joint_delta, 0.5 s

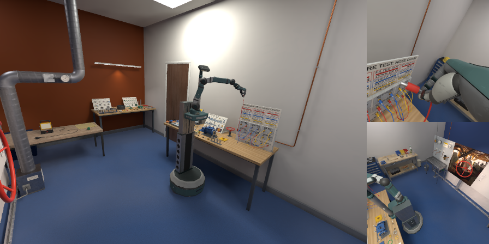R joints -42 7 87 34 25, 490 426 1518, 5 38 -92, 91 37 20, 0, tips 16 36 126, 18 52 126, 6 45 63. Torso joints 855. Base. Camera 1532 -1440 1711, -73 62 -28, 63 77 5

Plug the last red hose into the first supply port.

Rt500514496i501488496m500500500 B649500500
